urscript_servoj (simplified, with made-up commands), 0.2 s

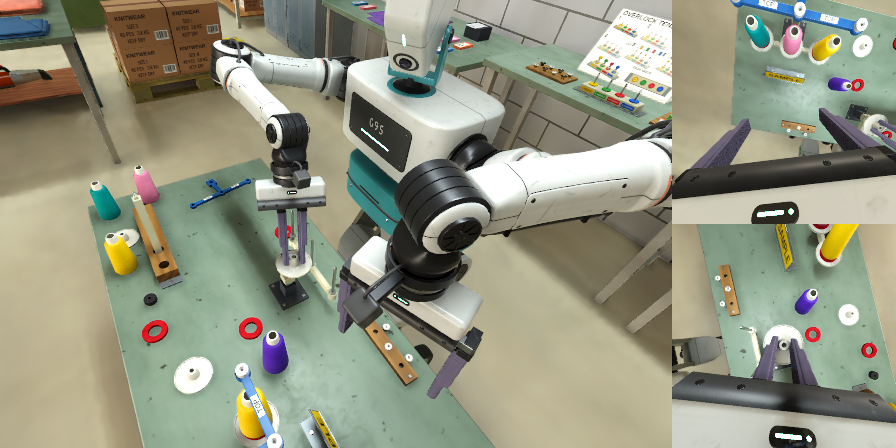R joints 103 14 -92 107 -87 69 25, 393 85 915, 14 32 -94, 93 -36 2, 22. L joints -14 132 21 95 -49 88 -142, 409 390 1048, 0 0 -100, 34 -94 0, 128. Torso joints 275. Base. Camera 610 525 1499, -42 -58 -70, -84 53 6
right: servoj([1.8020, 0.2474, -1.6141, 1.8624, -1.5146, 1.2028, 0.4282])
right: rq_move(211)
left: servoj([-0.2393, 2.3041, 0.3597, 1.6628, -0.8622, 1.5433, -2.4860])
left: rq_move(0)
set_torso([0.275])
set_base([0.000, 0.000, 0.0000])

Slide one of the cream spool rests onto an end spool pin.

right: servoj([1.8621, 0.1593, -1.5876, 1.8982, -1.4879, 1.2008, 0.5445])
right: rq_move(255)
left: servoj([-0.2389, 2.3053, 0.3609, 1.6601, -0.8606, 1.5455, -2.4872])
set_torso([0.274])
set_base([0.000, 0.000, 0.0001])
